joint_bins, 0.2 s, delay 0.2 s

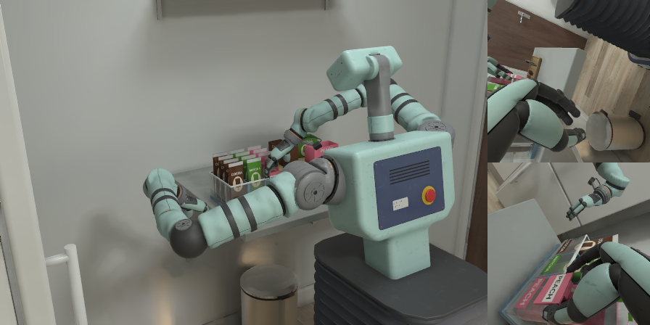R joints 116 44 -92 107 102 -41 7, 466 73 113, 27 1 -96, -2 100 1, 35, tips 13 7 105, 12 73 105, 5 37 57. L joints 13 73 5 100 145 -96 -69, 433 376 21, 32 -16 -93, 23 97 -8, 13, tips 12 -27 104, 21 -53 105, 5 -52 105. Torso joints 182. Base. Camera -855 918 701, 83 -45 -33, -49 -87 -2

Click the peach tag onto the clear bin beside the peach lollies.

129 129 129 129 130 127 128 120 128 128 128 128 128 128 128 128 128 128 128 128 128 128 128 128 44 128 128 128 128 128 128 128 128 128 128 128 128 128
